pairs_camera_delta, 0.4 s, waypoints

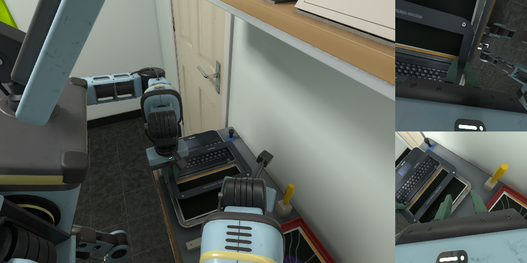R 135 153 618, 25 17 95, 94 21 -28, 44. L -83 140 742, 3 76 65, -94 24 -25, 17. Base. Camera 663, -3 -76 -65

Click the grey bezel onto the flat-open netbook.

R: position x=+0 y=+0 z=+0 | L: position x=+12 y=+36 z=-26 rotation rx=-0.2 ry=+0.2 rz=-0.2 grip=-17 | base forward=+0 left=+0 turn_left=+0.0
